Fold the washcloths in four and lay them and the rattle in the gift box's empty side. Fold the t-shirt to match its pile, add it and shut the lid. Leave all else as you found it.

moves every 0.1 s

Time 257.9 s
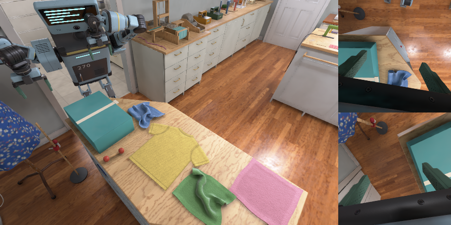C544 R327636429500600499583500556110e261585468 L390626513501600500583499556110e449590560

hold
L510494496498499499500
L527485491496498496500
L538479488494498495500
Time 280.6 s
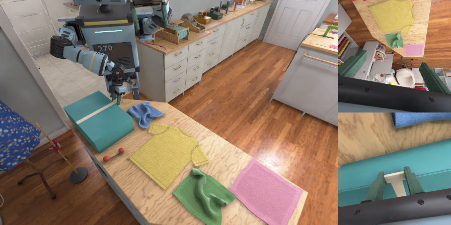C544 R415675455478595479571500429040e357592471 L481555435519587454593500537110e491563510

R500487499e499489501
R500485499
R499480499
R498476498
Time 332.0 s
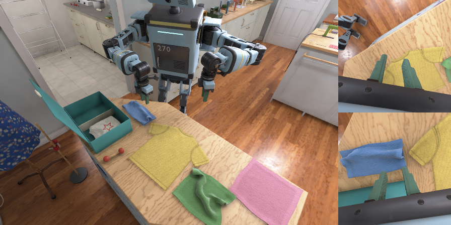C544 R464663443500600500570501428032e414608502 L547644429501600499504499400032e614599467

R499523497
R499529495
R499531495
R498532495
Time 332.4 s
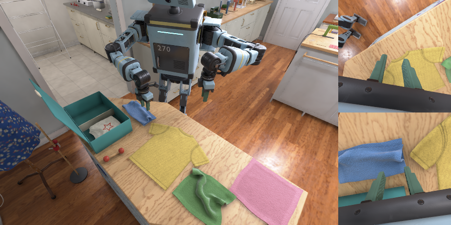C544 R464675442500600501570501428040e417614501 L547644429501600499504499400032e614599467

R499531496
R500531497499500499500
R499532497e506513501
R499531499
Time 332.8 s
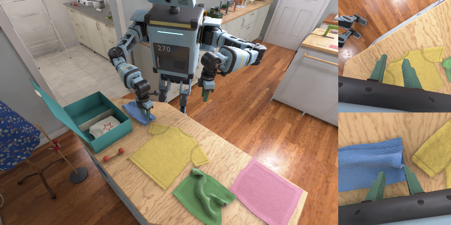C544 R463690440500600500570500428040e419621502 L547644429501600499504499400032e614599467

R500524500
R501518500
R500509500
hold
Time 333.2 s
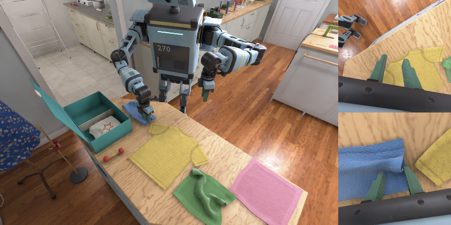C544 R463698440500600500570500428040e422625502 L547644429501600499504499400032e614599467

hold
hold
R500501500
hold
R500501500
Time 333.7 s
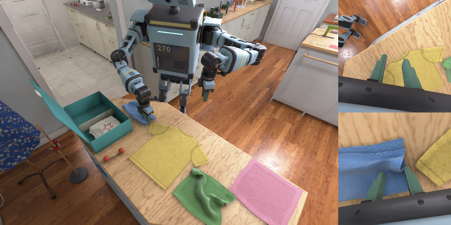C544 R463698440500600500570500428040e422625502 L547644429501600499504499400032e614599467

hold
hold
R500501500
R500502500
hold
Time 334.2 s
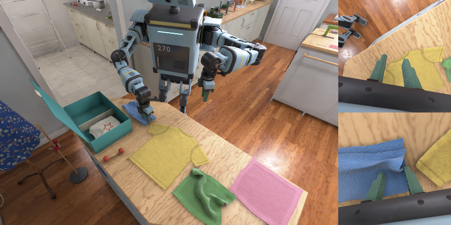C544 R463699440500600500570500428040e422625502 L547644429501600499504499400032e614599467

hold
hold
R500501500
R500502500
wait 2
R500501500500500500497
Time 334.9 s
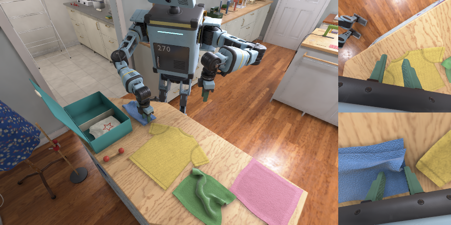C544 R463699440500600500570500428039e422626502 L547644429501600499504499400032e614599467

R500501500500500500496
hold
R500501500500500500497
hold
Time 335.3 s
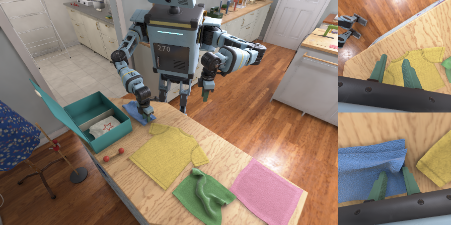C544 R463699440500600500570500428033e422626502 L547644429501600499504499400032e614599467

R500501500500500500497
hold
R500501499500499500497
hold
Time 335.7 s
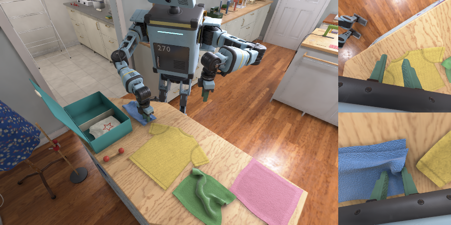C544 R463699440500600500570500429027e422626502 L547644429501600499504499400032e614599467

R500501500500500500497
hold
R500501500500500500497
hold
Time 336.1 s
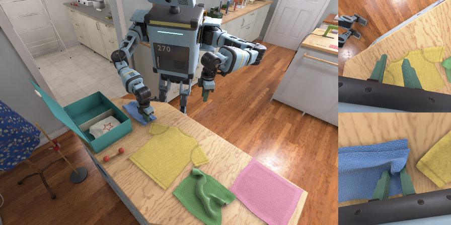C544 R463699440500600500570500429022e422626502 L547644429501600499504499400032e614599467

R500501500500500500497
hold
R501501499500500500497
hold
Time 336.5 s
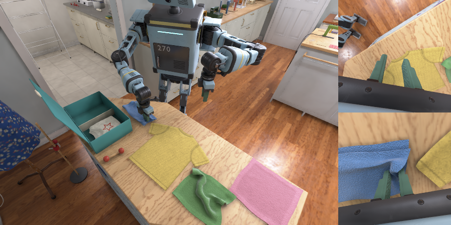C544 R463699440500600500570501429017e422626502 L547644429501600499504499400032e614599467

R500501500500500500497
R500501500
R500501500500501499497
hold
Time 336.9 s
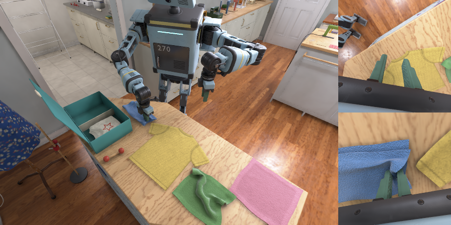C544 R463699440500600500570500428012e422626502 L547644429501600499504499400032e614599467

R500501500500500500497
hold
R500501500500500500497
hold
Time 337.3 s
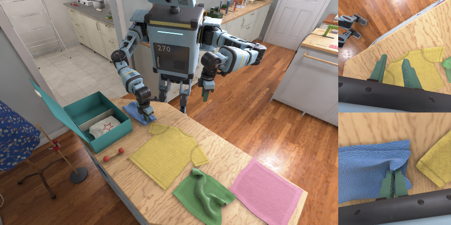C544 R463699440500600500570500428005e422626502 L547644429501600499504499400032e614599467

hold
hold
hold
R500501500500500500508
hold
R500501500500500500508
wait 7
R500501500500500500504
hold
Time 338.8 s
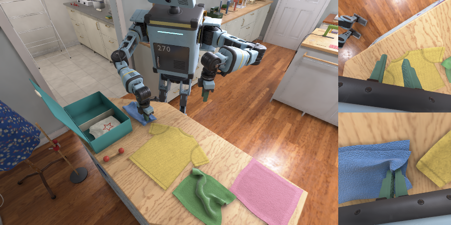C544 R463699440500600500570500428005e422626502 L547644429501600499504499400032e614599467

R500501500500500500504
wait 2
R500498500
R499495500
R499492501
R498489502
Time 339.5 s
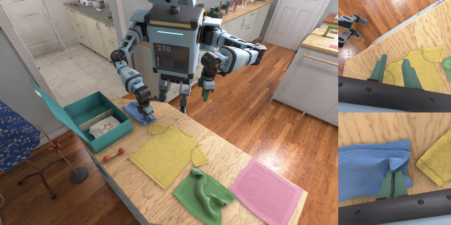C544 R463697440500600500570500428005e421625502 L547644429501600499504499400032e614599467

R498488501
R498489501
R499492501
R499494501
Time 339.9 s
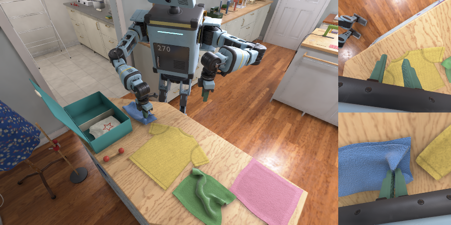C544 R462692441500600500570500428005e419623503 L547644429501600499504499400032e614599467

hold
R500499500
R500500500
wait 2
R502501500
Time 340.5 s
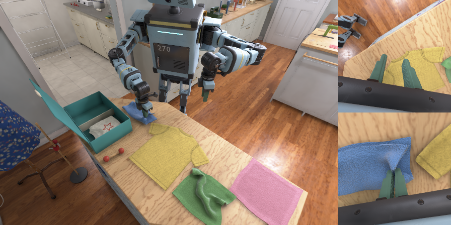C544 R462691441500600500570500428005e418622503 L547644429501600499504499400032e614599467

R505502500
R508504500
R509505500
R509507500
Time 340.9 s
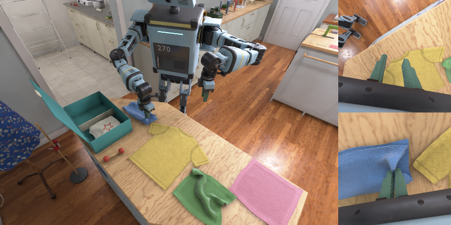C544 R465693441500600500570500428005e421623502 L547644429501600499504499400032e614599467

R507508500
R504507500e504501499
R502506500e502499499
hold
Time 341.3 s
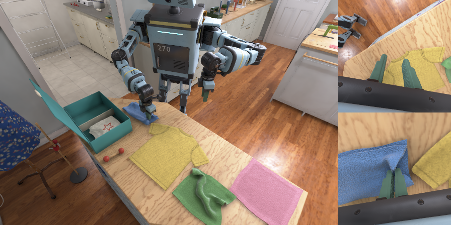C544 R467696441500600500570500428005e423624501 L547644429501600499504499400032e614599467

R501501500
hold
hold
R500500500500500500533
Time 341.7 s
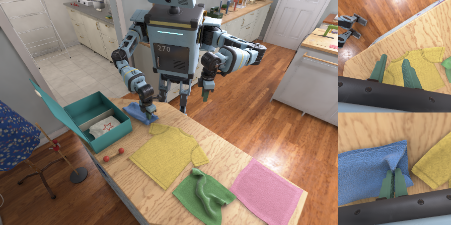C544 R467696441500600500570500428006e423624501 L547644429501600499504499400032e614599467

hold
hold
hold
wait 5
R499498500
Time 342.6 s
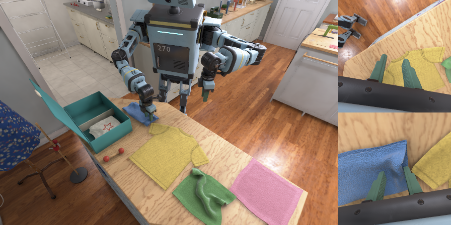C544 R467696441500600500570500428038e423624501 L547644429501600499504499400032e614599467

R498495500
R497492500
R496490500
R496490500
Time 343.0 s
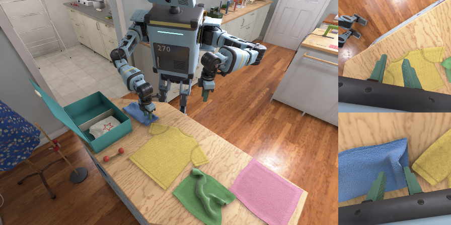C544 R466693441500600500570500428038e421623501 L547644429501600499504499400032e614599467

R497492500
R499496501
hold
R500500500
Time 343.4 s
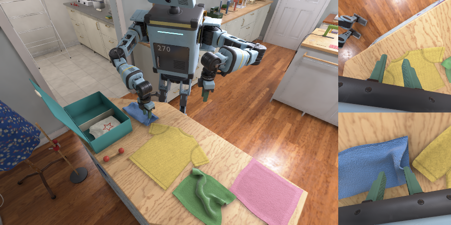C544 R465691441500600500570500428038e420621502 L547644429501600499504499400032e614599467

hold
hold
R500502500
R500504500
R500507500501500501500
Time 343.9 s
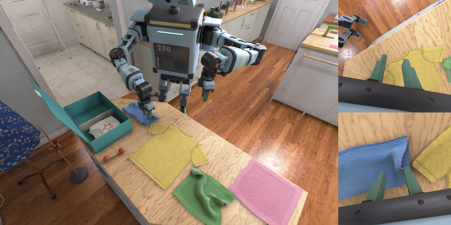C544 R465692441500600501570501428038e420622502 L547644429501600499504499400032e614599467

R500510500
R500511500501500502500
R499510499502500502500
R500510499
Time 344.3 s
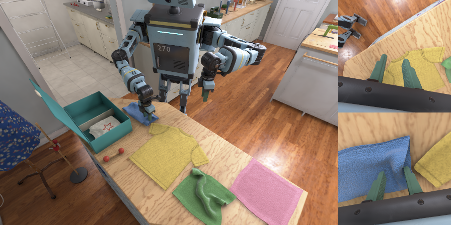C544 R465696441497600503570504428038e424624501 L547644429501600499504499400032e614599467

R500511500501500501500
R500509500
R500506500
R500505500
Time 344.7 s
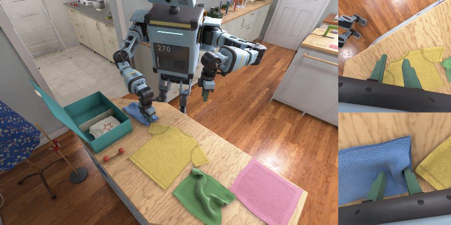C544 R465699441497600504570505428037e426626501 L547644429501600499504499400032e614599467

hold
hold
R500504500501500500497
hold
hold
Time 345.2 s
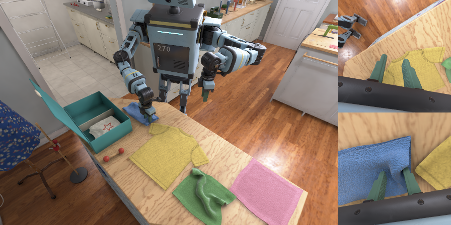C544 R465699441497600504570505428035e426626501 L547644429501600499504499400032e614599467

R500504501500500500497
hold
R499504501501500500497
hold
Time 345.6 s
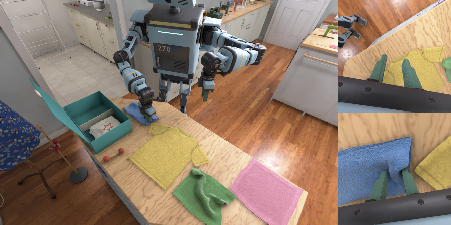C544 R465699440497600504570505428029e426626501 L547644429501600499504499400032e614599467

R499504501500500500497
hold
R499504501501500501497
hold
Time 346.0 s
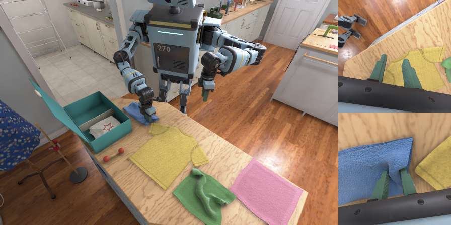C544 R465699440496600503570505428025e426626501 L547644429501600499504499400032e614599467

R499503501501500500497
hold
R499504501500500500497
hold
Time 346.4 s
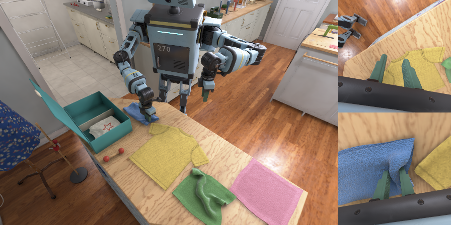C544 R465699440496600504570505429020e426626501 L547644429501600499504499400032e614599467

R499503501501500500497
hold
R499504501500500500497
hold
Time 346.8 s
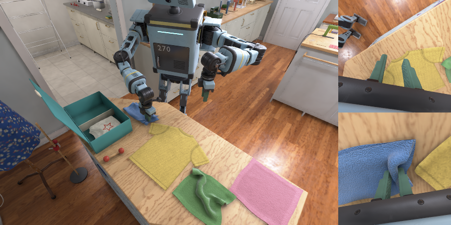C544 R465699440496600503570505429016e426626501 L547644429501600499504499400032e614599467

R499504501501500500497
hold
hold
hold
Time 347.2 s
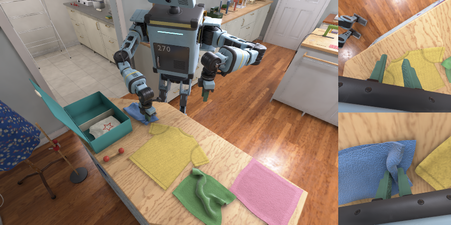C544 R465699440496600504570505429014e426626501 L547644429501600499504499400032e614599467

hold
hold
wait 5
R499504501500501500495
hold
